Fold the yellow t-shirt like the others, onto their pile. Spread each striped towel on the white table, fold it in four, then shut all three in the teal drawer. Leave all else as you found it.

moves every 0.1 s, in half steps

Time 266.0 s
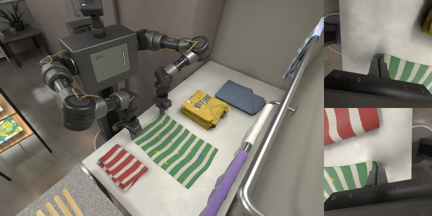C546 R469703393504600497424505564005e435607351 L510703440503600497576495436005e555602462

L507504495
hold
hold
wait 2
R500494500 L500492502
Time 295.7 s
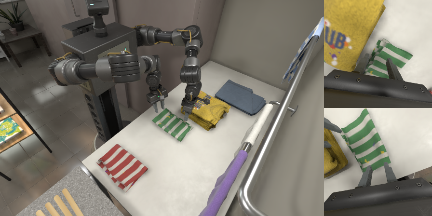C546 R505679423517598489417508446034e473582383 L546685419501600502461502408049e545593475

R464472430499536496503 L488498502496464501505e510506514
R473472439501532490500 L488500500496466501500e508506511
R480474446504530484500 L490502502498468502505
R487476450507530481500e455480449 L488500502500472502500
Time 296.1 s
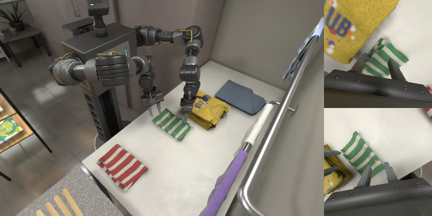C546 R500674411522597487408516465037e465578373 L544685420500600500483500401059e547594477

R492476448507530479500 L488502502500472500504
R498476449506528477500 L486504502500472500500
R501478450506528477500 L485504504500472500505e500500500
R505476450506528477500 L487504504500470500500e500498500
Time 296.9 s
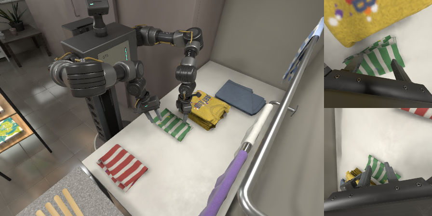C546 R502665391545588483411546504037e449575357 L539687421500600500521500402078e548597477

R520476448506530477503 L485508504500472500505e496492497
R522474449506530477500 L483508506500472500500e496494497
R524472449506528477500 L485508504500472500504e500506498
R526472447506528477500 L485510506500470500500e502510500
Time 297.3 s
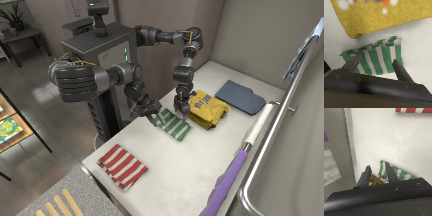C546 R507660381554581477422558523040e443575352 L536689422501600500540500408087e548596477

R526470445506526477500 L487510504500470502504
R529466444498518473500 L485514504500470502500
R535462443491508468500 L485514504500472500503
R543460442485502465500e472520472 L483516504500472500500
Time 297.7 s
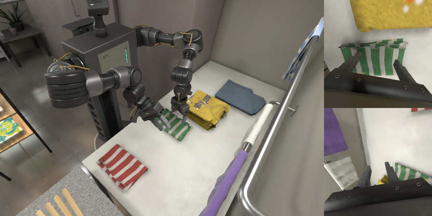C546 R513653371565569469437572529040e438577348 L533691422500600500557500418094e548599477

R548458436485500465500e466524469 L483518504500470500504
R554454435485500465500 L485522504500470500500
R556454436485500467500 L485524506500472500500
R549460445486500472500 L487520504500476500500
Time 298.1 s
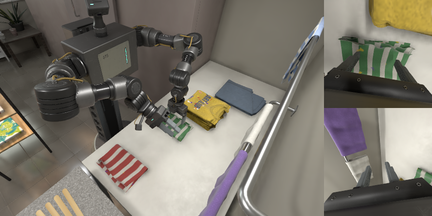C546 R524644358578550463455587522040e431583341 L530696423500600500572500431098e548603476

R536470459489500478500 L491516503500482500500e499506496
R519482479 L496508501e497496495
R507492493497500495500 Le496492497
hold
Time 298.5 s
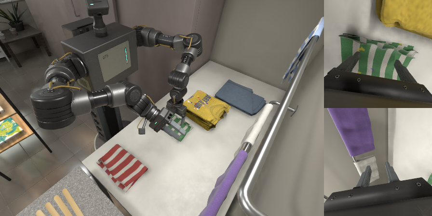C546 R527641354582543461461590518040e428587338 L529697423500600500576499435098e548603476

hold
hold
L501510504
L505518509
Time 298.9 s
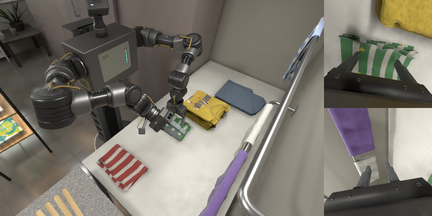C546 R527641354582542461462591518040e428588338 L529698424500600500576500435098e548604476

L510518512
L512512514
L514508514500498500500
L512506514
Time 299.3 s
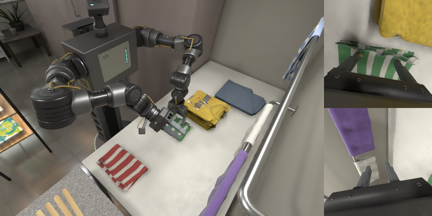C546 R528641354582542461462591518040e428588338 L532701426500600500577500436098e550606478

L512506514
L510506514
L510508512
L507508509
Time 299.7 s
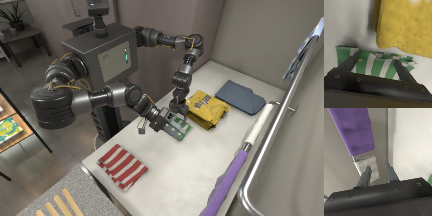C546 R527641354582542461462591518040e428588338 L534702429500600500577500436098e551606481

L505506507
hold
hold
L500502500
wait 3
L498502500500506500500
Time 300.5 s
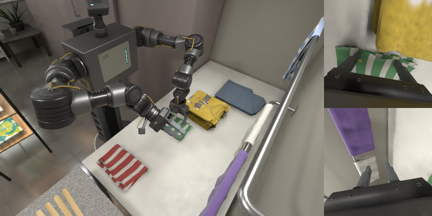C546 R527641354582542461462591518040e428588338 L534703429500600500577500436098e552607481

L496502501500514500500
L491502503500522500500
L488502502500528500500
L486502502500532500500
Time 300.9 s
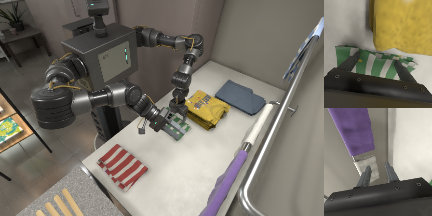C546 R527641354582542461462591518040e428588338 L533703430500600500568500427098e551606481

L484502502500532500500
L484502502500532500500
L484502500500532500500
L482502499500534500500
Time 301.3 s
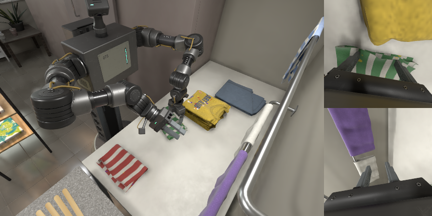C546 R527641354582542461462591518040e428588338 L530703430500600500551500414098e551606480

L482502499500534500500
L482502499500534500500e493488491
L482500499500532500500
L484502500500532500500
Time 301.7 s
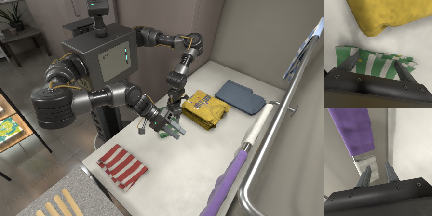C546 R527641354582542461462591518040e428588338 L527703430500600500531500405098e549604478

L486502500500532502500
L488502500500532502500
L488502500500532500500
L490502500500532500500
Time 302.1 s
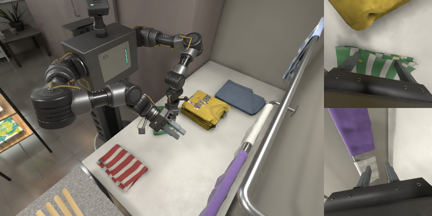C546 R527641354582542461462591518040e428588338 L524703430500600500511500401098e548603477

L490502500500532500500
L490502500500534500500
L490502502500534500500
L491502503500532500500
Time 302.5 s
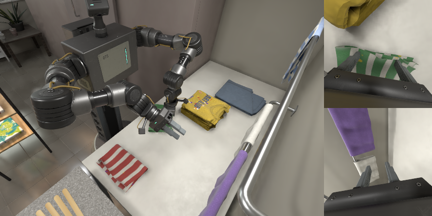C546 R527641354582542461462591518040e428588338 L522703430500600500489500401098e548602476

L491502505500532500500
L491502505500532500500
L491502507500532500500e498492498
L493502507500532500500e495488495
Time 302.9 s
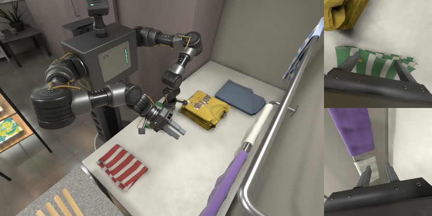C546 R527641354582542461462591518040e428588338 L520703431500600500468500405098e547601475

L493502507500532500500
L491502507500534500500
L491500507500532500500
L493502505500526502500
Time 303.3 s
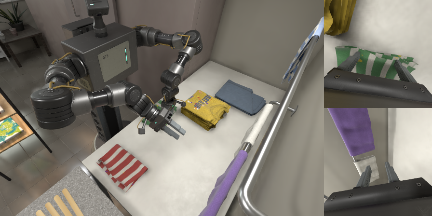C546 R527641354582542461462591518040e428588338 L519703432501600500449500414098e546599474

L495502505500520502500
hold
hold
hold
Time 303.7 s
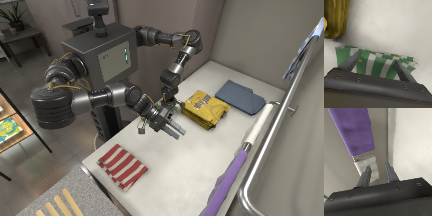C546 R527641354582542461462591518040e428587338 L518703432500600500441500419098e547599475

L506502511500504500500
L513502522500506500500
L521502537500510500500
L527502549500510500500
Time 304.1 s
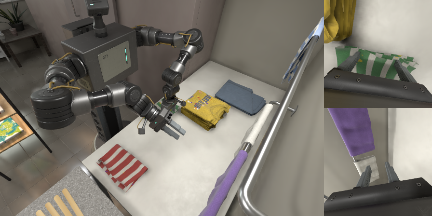C546 R527641354582542461462591518040e428587338 L521703437500600500438500422098e548599478

L532502555500508500500
L536502556
L536502554500502500500
L537502552e523494552
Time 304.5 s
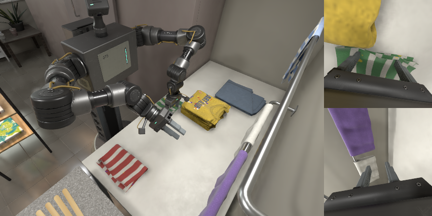C546 R527641354582542461462591518040e428588338 L527703447500600500435500424098e554598488

L539502550e520490554
L541502551
L543502549500502500500
L543502549e521512562
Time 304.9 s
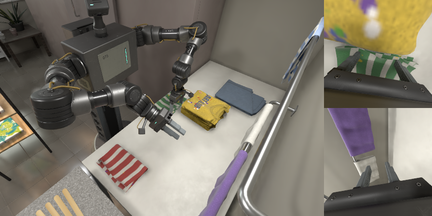C546 R527641354582542461462591518040e428588338 L535703457500600500434500425098e558597499

L546502547e522520568
L544502545e520518568
L539502538
L530502529
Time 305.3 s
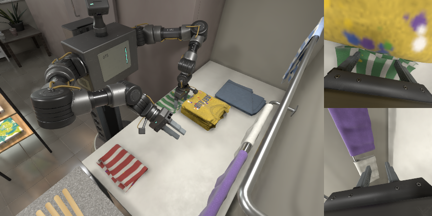C546 R527641354582542461462591518040e428587338 L542703464500600499434500425098e561599511

L518502517
hold
hold
hold
R504498501498500498500 L500480498
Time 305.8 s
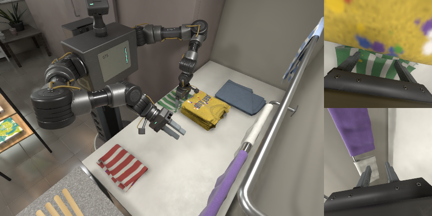C546 R527641354582542461462591518040e429587338 L544702466500600500434500425098e561599514

R506496501 L499454496
R510494500499500496500 L494424489500498500500
R512492500497500493500 L490408484
R516490498496500489500 L489402476497498495500
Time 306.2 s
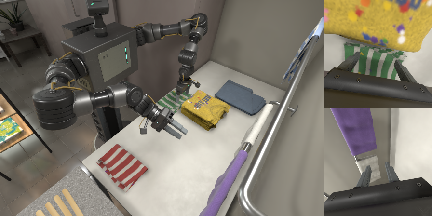C546 R530640354583539460465592516040e429588338 L543688464500600499435500424098e560591515

R522490499494498487500 L493408467493498491500e476430496
R527488498494500485500 L504418448488498486500e474436484
R529486496492500485500 L517424430483500481500
R533482495492500483500 L529430413481500477500
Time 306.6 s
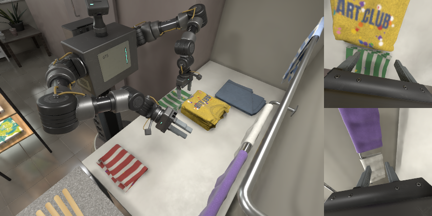C546 R535638353587529459474596512040e430592337 L544672453511599490436500424098e555578513

R535484497491500482500 L540434407481500477500
R535482495491500482500 L548432408481500477500
R533484497491498482500 L555428415479500477500
R533482499492498483500 L557424430478500474500e479466491
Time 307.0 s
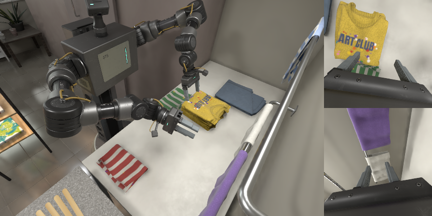C546 R542635352589516458485599507040e432596337 L554658435526594478436500423098e551572506

R530482502492500485500 L557422444478500474500e482466501
R528482502494500485500 L558420452480500475500e485470508
R526482502494500485500 L561418455479500477500e487476508
R528484500494500487500 L564414453479500477500
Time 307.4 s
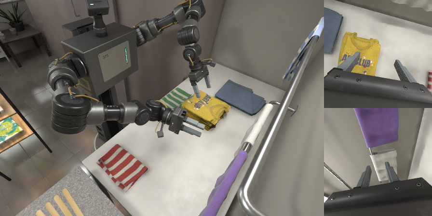C546 R547631353590506457495600503040e437595340 L565643426541585466436500423098e547566507

R526486500494500487500e530500517 L562412453478500474500
R526486500494500487500e528506514 L561412455478500474500
R524486502494500487500e528510514 L561412455478500474500
R526484502492500487500e532510519 L561410457480500475500
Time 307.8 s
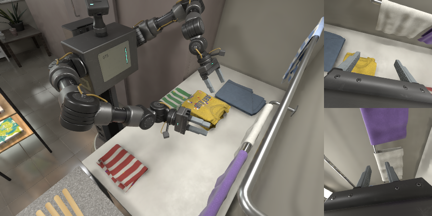C546 R553628353590496457503600499040e442596343 L578625417554571455436500423098e545563508

R526482502492500487500e530510517 L561410457480500475500
R526482500494500487500e530510519 L561410459479500477500
R526482502494500485500e532512517 L561410459477500476500
R524484502494500487500e528520516 L558412462478500474500
